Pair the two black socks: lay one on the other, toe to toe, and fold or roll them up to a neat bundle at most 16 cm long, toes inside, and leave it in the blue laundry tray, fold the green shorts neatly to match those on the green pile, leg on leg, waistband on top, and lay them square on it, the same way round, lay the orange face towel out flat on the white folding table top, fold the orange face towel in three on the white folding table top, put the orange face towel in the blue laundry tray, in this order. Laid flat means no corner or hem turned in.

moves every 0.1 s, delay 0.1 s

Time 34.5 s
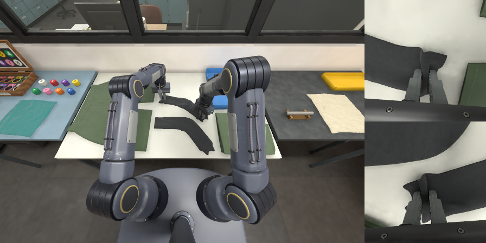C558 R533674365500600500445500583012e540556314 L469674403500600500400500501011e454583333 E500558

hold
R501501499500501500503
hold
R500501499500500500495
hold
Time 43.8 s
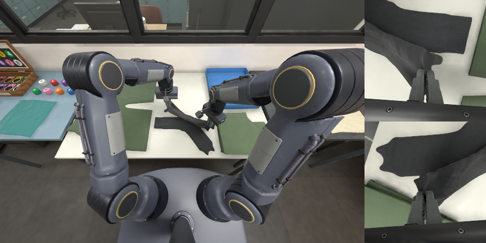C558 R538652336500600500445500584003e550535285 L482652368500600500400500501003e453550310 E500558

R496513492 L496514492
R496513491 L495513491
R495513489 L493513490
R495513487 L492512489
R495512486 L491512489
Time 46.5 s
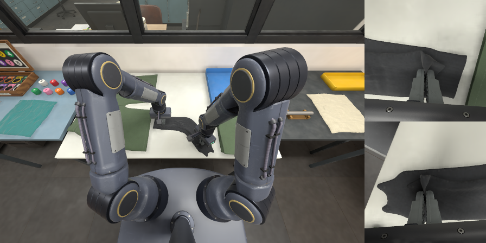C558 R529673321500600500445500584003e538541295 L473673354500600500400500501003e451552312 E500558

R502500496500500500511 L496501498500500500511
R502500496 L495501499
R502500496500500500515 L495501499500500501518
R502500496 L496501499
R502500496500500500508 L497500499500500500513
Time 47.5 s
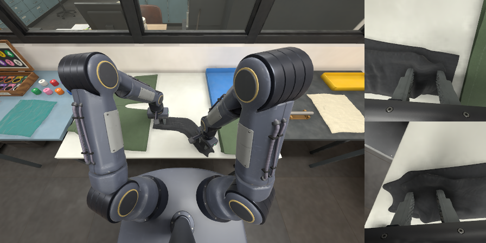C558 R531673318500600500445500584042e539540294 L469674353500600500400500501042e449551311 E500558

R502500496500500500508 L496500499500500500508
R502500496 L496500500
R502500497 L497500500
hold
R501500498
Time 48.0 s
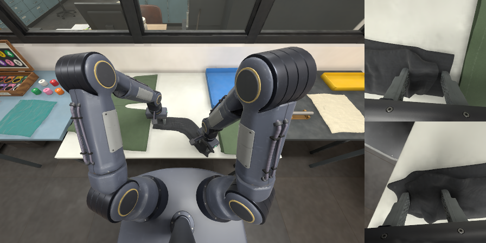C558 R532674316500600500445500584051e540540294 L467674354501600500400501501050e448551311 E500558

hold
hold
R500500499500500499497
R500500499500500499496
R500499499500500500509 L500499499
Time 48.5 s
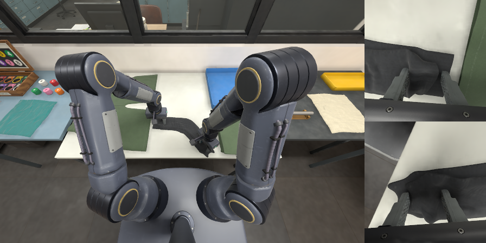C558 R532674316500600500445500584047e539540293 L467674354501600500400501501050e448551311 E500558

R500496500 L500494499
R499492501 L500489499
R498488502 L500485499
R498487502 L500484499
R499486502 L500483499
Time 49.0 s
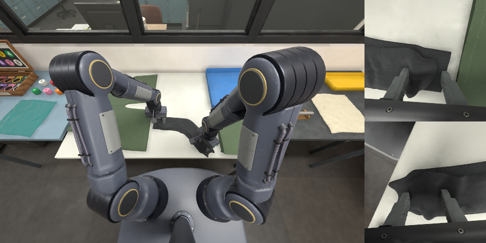C558 R532670317500600500445500584050e541538289 L467669353500600500400500501050e447548308 E500558

R498486502 L500483500
R498488502 L500484500
R499490501 L501487499
R500494500 L501493499
hold
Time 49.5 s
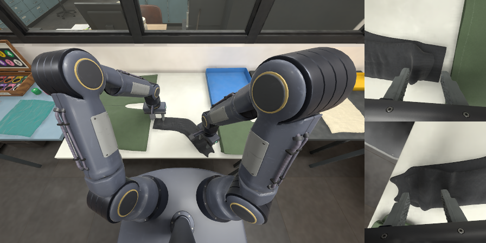C558 R531664318500600500445500584050e543535284 L467661354500600500400500501050e445545304 E500558

hold
hold
L500499499
R499500502 L503500499500500500495
R496500506 L508501499
R494500508 L512502499500500500490
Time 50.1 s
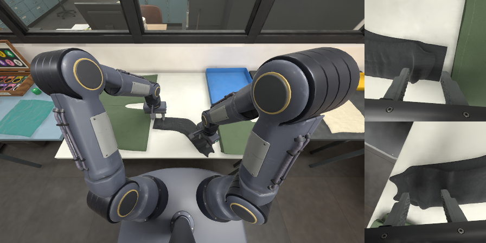C558 R530664319500600500445500584050e542536285 L468662354500600500400500501045e446546305 E500558

R494501508 L513502499
R495502509 L513503498500500500495
R495503508 L512505498
R495503508 L511506499500500500494
R496504506 L509506500
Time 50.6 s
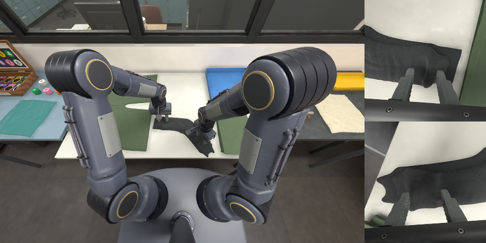C558 R527665324500600500445500584050e540538289 L475664353500600500400500501029e450547307 E500558

R496505505 L508507499500500500493
R497505504 L506508499
R499507503 L504509499500500500494
R500509501 L502510499
R500511499 L499511499501500500496
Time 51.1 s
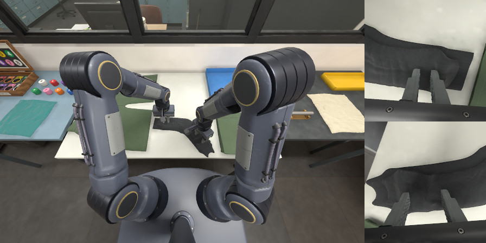C558 R526669327500600500445500584050e537540293 L478669353500600499400500501016e453550310 E500558

R501510497 L497511499
R503508495 L494508499
R505504491 L489504499
R507501488 L486500499
R508499487 L484499499
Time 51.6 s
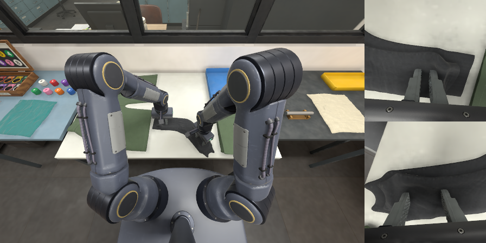C558 R528673323500600500445500584050e537541295 L473673353500600500400500501012e452551311 E500558

R509499486 L484500500
R509499485 L484500500
R510500485 L484499499
R510500485 L485499499
R509499486 L486500499
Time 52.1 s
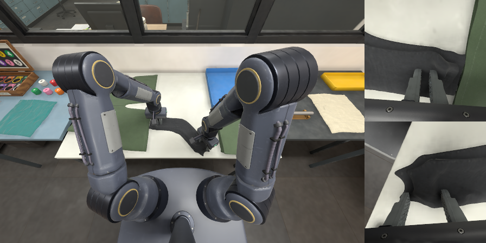C558 R533673316500600500445500584050e540539293 L465673353500600500400500501012e446551310 E500558

R507499488 L488500499
R505500492 L491499499
R503500495 L494498500
R502499497 L496496499
R501499497 L496493499
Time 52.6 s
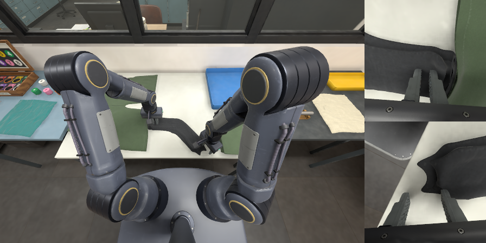C558 R536673312500600500445500584050e541539291 L460672353500600500400500501012e444550310 E500558

L497490499
R501500498 L498488499
L499487500
L499487499
L499486499
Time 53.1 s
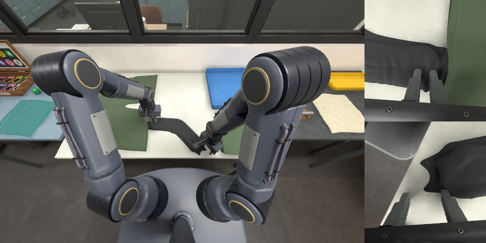C558 R536673312500600500445500584050e542539291 L459666353500600500400500501012e442547306 E500558

L499486499
L500490500
hold
hold
hold
L500499499
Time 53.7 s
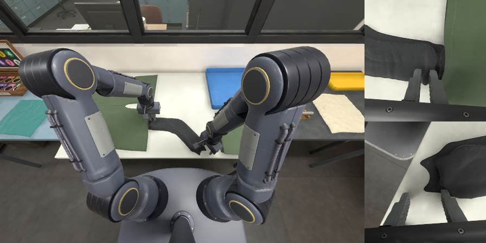C558 R536673312500600500445500584050e541539291 L459662353500600500400500501012e441546303 E500558

R500499499 L500498499500500500503
R497496500 L498495499
R494493502500500500503 L496491499500500500508
R492491504 L493488498
R492491505500500500504 L492487499500500500506
R491492505 L491487499
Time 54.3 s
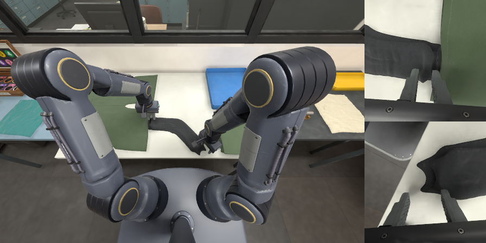C558 R533670313500600500445500584054e541537288 L457658353500600500400500501025e439544300 E500558

R490493504 L491488499500500500505
R490494505 L490487498
R489496506 L488487498500500500506
R488499506 L487487498
R488500507 L486488498500500500505
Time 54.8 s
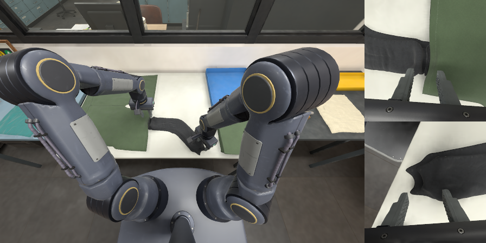C558 R527667317500600500445500584054e538537287 L450651353500600500400500501036e435541295 E500558

R487501507 L485489498
R487502507 L484489498500500500506
R489503506 L484490497
R491503505 L484491497500500501503
R494503503 L484492497
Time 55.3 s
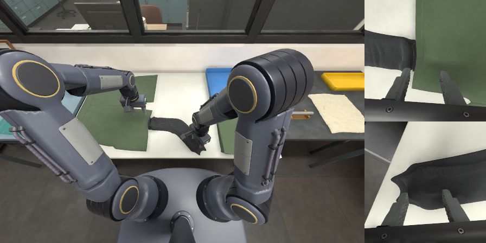C558 R521668320500600500445500584054e533539289 L443646352501600500400501501050e431540290 E500558

R497504502 L484493498
R499505500 L485494498
R500505499 L486495497
R501506499 L486495497
R501507499 L487495498
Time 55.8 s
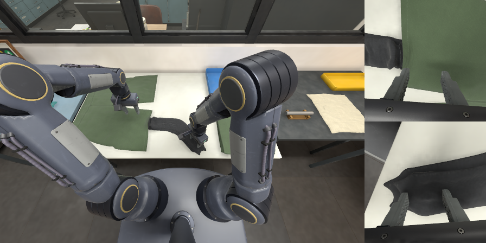C558 R520671321500600500445500584054e531541292 L434643351500600500400500501050e428539287 E500558

R501507499 L488496498
R501506499 L490498498
L494499498
R500501499 L498499498
hold
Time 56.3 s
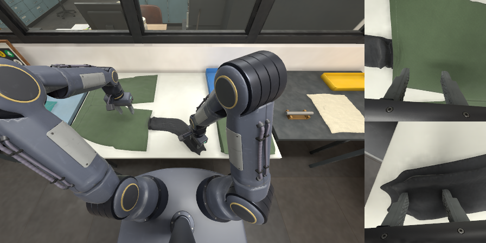C558 R520674321500600500445500584054e531542294 L429642351500600500400500501050e427539286 E500558

hold
R501501499500500500496
hold
hold
hold
R501501499500500500494
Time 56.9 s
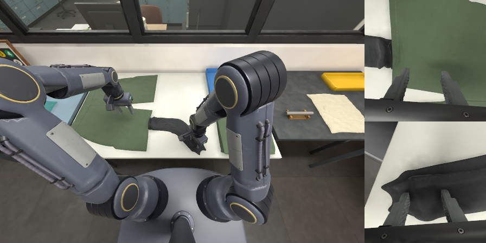C558 R520674321500600500445500584044e531542294 L429642351500600500400500501050e427539286 E500558

hold
hold
hold
R500501499500500500495
hold
hold
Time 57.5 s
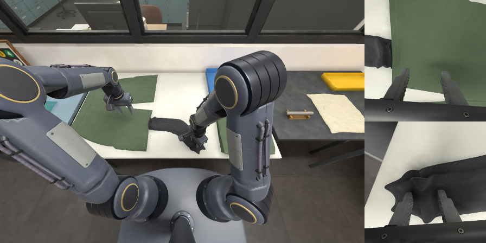C558 R520674321500600500445500584039e530542294 L429642351500600500400500501050e427539286 E500558

R501501499500500500495
hold
R501501499500500500494
hold
R501501499500500500495
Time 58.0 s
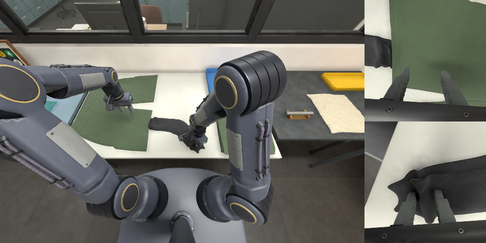C558 R520674321500600500445500584029e530542294 L429642351500600500400500501050e427539286 E500558

hold
R501500499500500500495
hold
hold
R500501499500499500494
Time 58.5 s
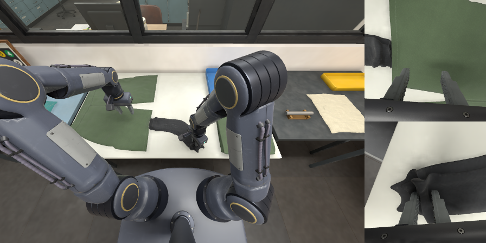C558 R520674321500600500446500584020e531542294 L429642351500600500400500501050e427539286 E500558

hold
R501500499500500500500
R501500499500500500495
hold
R500501499500500500497
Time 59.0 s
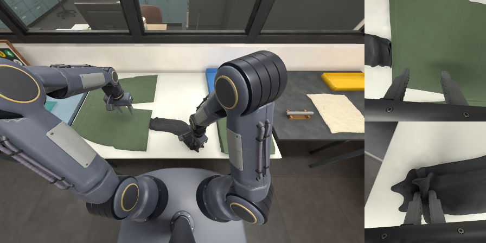C558 R520673321500600500445500584010e530542294 L429642351500600500400500501050e427539286 E500558

hold
hold
hold
hold
R501500499
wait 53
R503496499500499500500
R506492499500498500500
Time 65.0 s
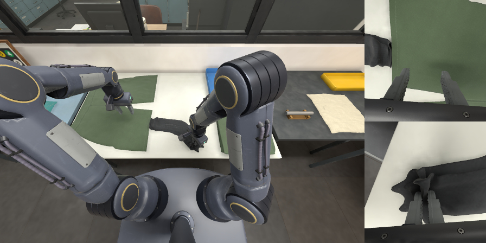C558 R520673321500600500445500584008e531542293 L429642351500600500400500501050e427539286 E500558

R508489500500497500500
R510488500500497500500
R511488500500497500500
R512489500500497500500
R513489501500496500500
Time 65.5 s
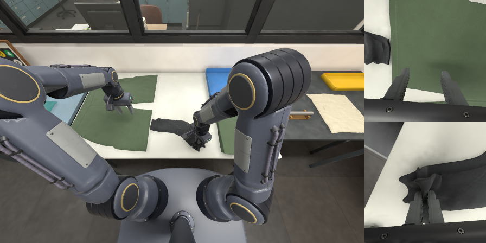C558 R525668321500600500441500581008e538538289 L429642351500600500400500501050e427539286 E500558

R514490502500495500500
R515490502500495500500
R515491503501495500500
R515492503501495500500
R515494503500496500500
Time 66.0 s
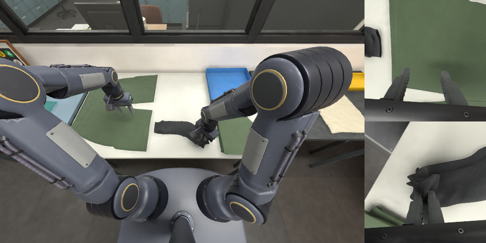C558 R533662323500600500433500574008e546536286 L429642351500600500400500501050e427539286 E500558

R514495503500497500500
R511496503500497500500
R506497501
R502499500
hold
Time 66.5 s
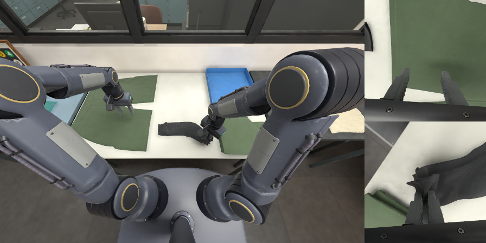C558 R537661325500600500430500572008e550535285 L429642351500600500400500501050e427539286 E500558

hold
hold
R497494503500497500500
R493489506500494500500
R491487508500493500500
R490488508500493500500
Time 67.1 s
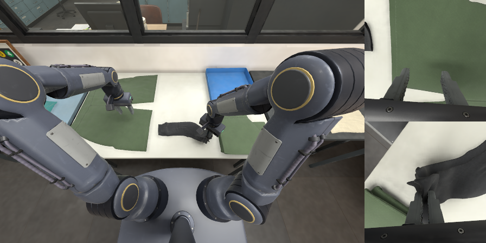C558 R535657327500600500426500567008e550535284 L429642351500600500400500501050e427539286 E500558

R488489509500492500500
R486491510500491500500
R485495510500490500500
R483497510500489500500
R481498511500488500500
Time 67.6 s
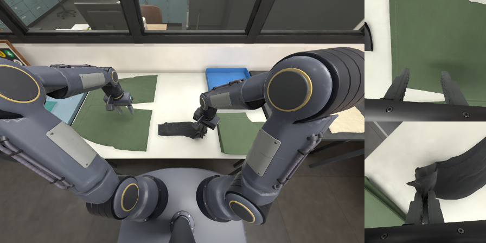C558 R527653333500600500415500553008e548535286 L429642351500600500400500501050e427539286 E500558

R479499511500487500500
R478499511501487501500
R478500509501488501500
R479503507500489500500
R479506507500490500500
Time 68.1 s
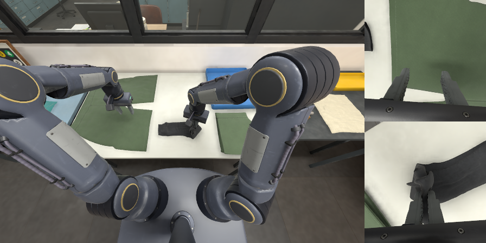C558 R515654338500600500405500533008e542538291 L429642351500600500400500501050e427539286 E500558

R481510506500491500500
R482513505500491501500
R484514504500491501500
R485514503500492500500
R488514503501494500500
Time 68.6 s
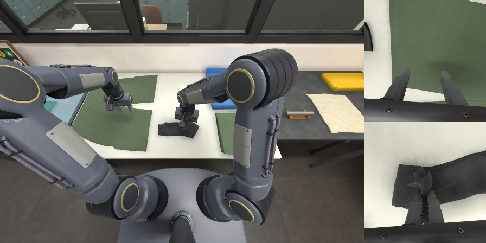C558 R506661341500600499401500517008e535544298 L429642351500600500400500501050e427539286 E500558

R490514502501495500500
R493514501500496500500
R495512500500497500500
R497507500
R499502499
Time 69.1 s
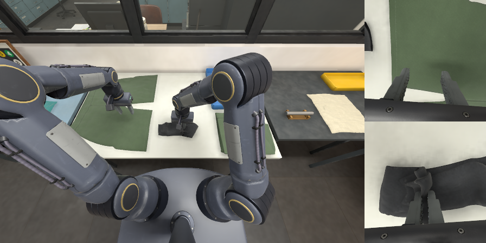C558 R502668342501600500401501510008e531548302 L429642351500600500400500501050e427539286 E500558

hold
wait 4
R502499499
hold
hold
hold
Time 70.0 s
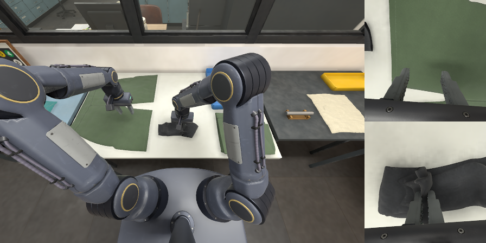C558 R502667342501600500401501511008e531548302 L429642351500600500400500501050e427539286 E500558

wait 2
R501502499
R501505499
R501506499
R500505500
hold
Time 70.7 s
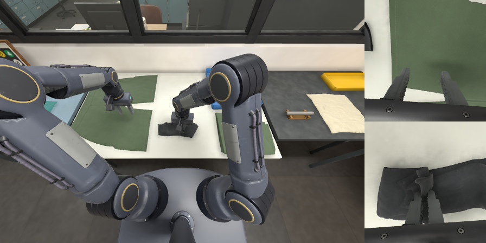C558 R502670342501600500401501511008e530549303 L429642351500600500400500501050e427539286 E500558

hold
hold
R501500499
hold
hold
R501500499500499500503
hold
R501499499500500500517
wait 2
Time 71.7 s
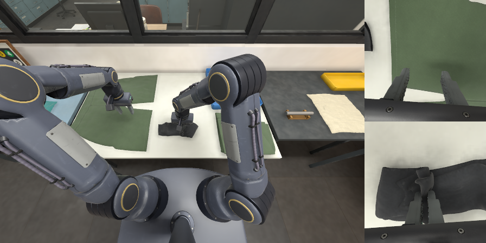C558 R502670342501600500401501510008e530549304 L429642351500600500400500501050e427539286 E500558

hold
hold
hold
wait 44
R501499499500500501510
hold
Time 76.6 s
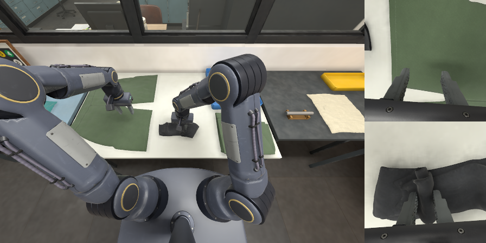C558 R502670342500600500401500510025e530549304 L429642351500600500400500501050e427539286 E500558

hold
hold
hold
hold
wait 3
R500488499500500500503
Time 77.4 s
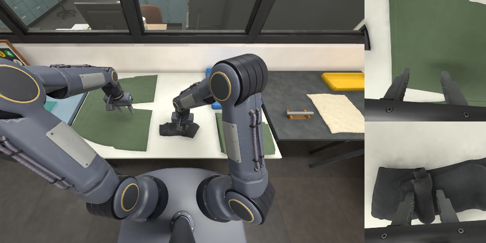C558 R502670342500600500401500510035e531549304 L429642351500600500400500501050e427539286 E500558

R499477499500500500507
R496475499501499500500
R492481499500497500512
R481487500500495500500
R470491500500493500503
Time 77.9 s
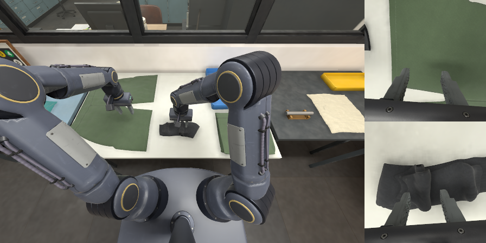C558 R498660343500600500400500506047e532545299 L429642351500600500400500501050e427539286 E500558

R465495499500493499500
R466499499500494499500
R469506499500496499500
R475512500500498499500
R479515500501499499500
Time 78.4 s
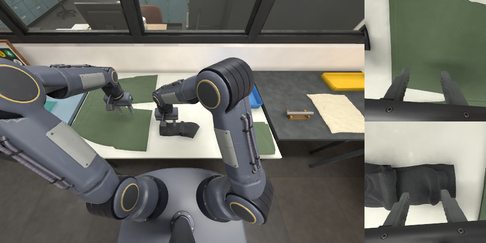C558 R480661343502600500400502497050e520551301 L429642351500600500400500501050e427539286 E500558

R484516499501499499500
R491510499
R497503499500500500500
hold
hold
R502504499
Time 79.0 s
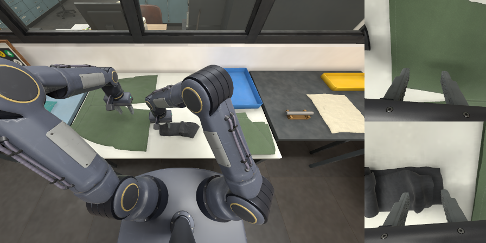C558 R476666343504600500400504496050e515555302 L429642351500600500400500501050e427539286 E500558

R502509499
R503513499
R502514498
R502514498
R502511498
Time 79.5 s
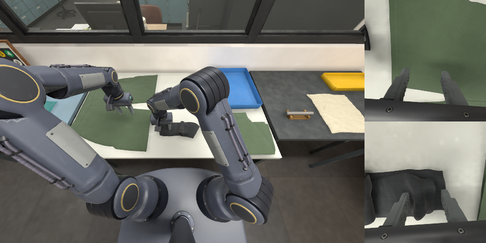C558 R476672342504600500400504496050e513558304 L429642351500600500400500501050e427539286 E500558

R502506499
hold
hold
R502502499500500499492
hold
hold
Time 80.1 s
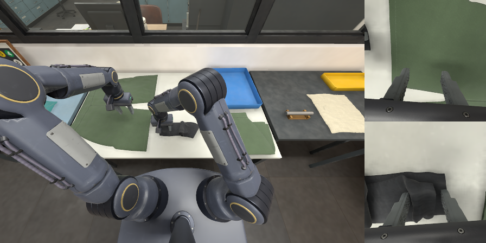C558 R476674342503600500400503496050e513558304 L429642351500600500400500501050e427539286 E500558

hold
hold
hold
R501502499500500500490
hold
hold
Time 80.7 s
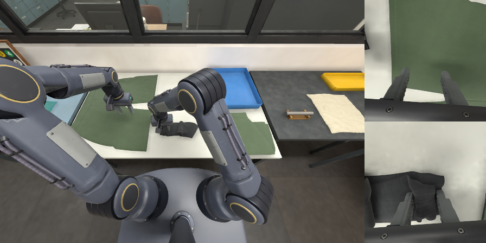C558 R476674342503600501400503496032e513558304 L429642351500600500400500501050e427539286 E500558

hold
R502502499500500500490
R502502499500500500490
hold
hold
R501502499500500500493
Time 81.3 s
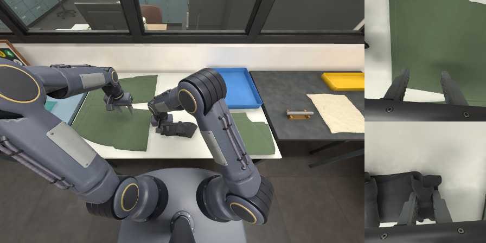C558 R476674342503600501400503496023e513558304 L429642351500600500400500501050e427539286 E500558

hold
hold
hold
R501502498499500500492
hold
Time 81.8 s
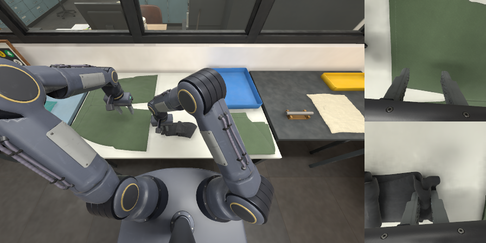C558 R476674342504600500400504496010e513558304 L429642351500600500400500501050e427539286 E500558

hold
R501502499500500500500
R501502499500500500495
R501502498500500500495
hold
hold
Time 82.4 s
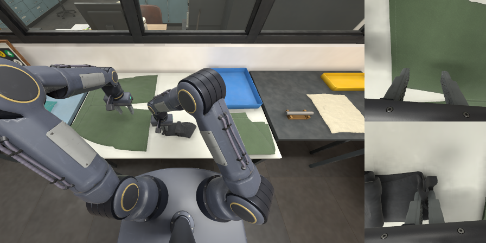C558 R476674342504600501400504496008e513558304 L429642351500600500400500501050e427539286 E500558

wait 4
R502496498500500502500
R503491498499500504500
R504487499499500505500
R504485500500500505500
R505484499500500505500
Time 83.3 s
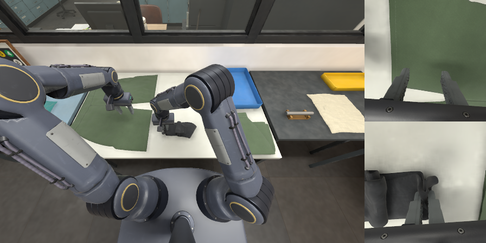C558 R478669342498600500400498496008e518554304 L429642351500600500400500501050e427539286 E500558

R506484499500500505500
R507485499500500506500
R508486499499500507500
R511485499499501508500
R512484499500501509500
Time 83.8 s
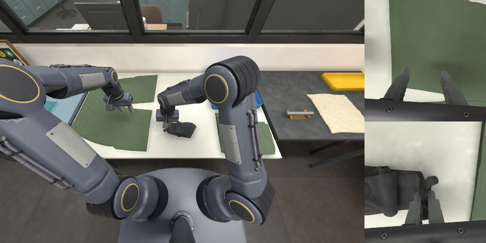C558 R482660342485599499401485497008e530549303 L429642351500600500400500501050e427539286 E500558

R514485499500501510500
R515486500499500510500
R517488500499500511500
R517492499500501511500
R517495499500501512500
